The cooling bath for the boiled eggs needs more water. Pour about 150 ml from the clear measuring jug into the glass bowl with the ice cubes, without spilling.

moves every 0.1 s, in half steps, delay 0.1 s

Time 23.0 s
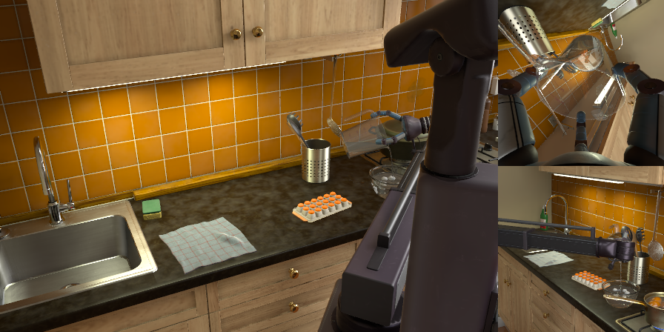C525 R611665666403521514475419447112t500437646i554530647m442534647e659652635

R500496498500500502500
hold
hold
hold
R496508499501500496500
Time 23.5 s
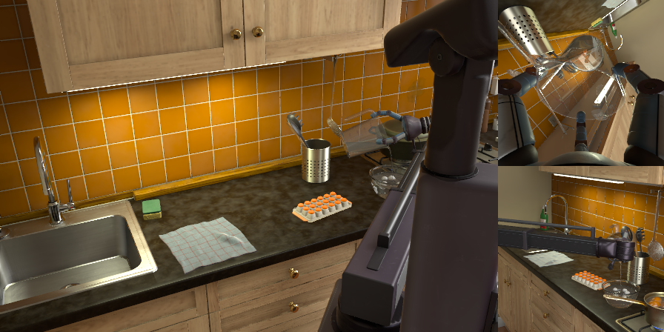C525 R611665666403521514475419447112t500437646i554530647m442534647e659652635

R494522499502500488500
R488536500501500480500
R486544500501500476500
R486546500501500476500
R488544498501500476500
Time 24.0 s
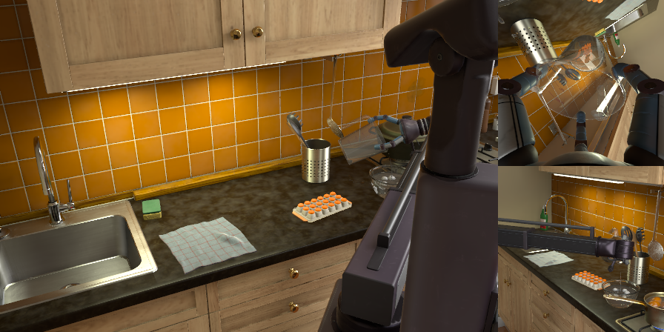C525 R609672666406532514465423446112t500437646i554530647m442534647e655652635

R490538499501500480500
R492528499500500484500
R496516499
R498506498501500496500
hold
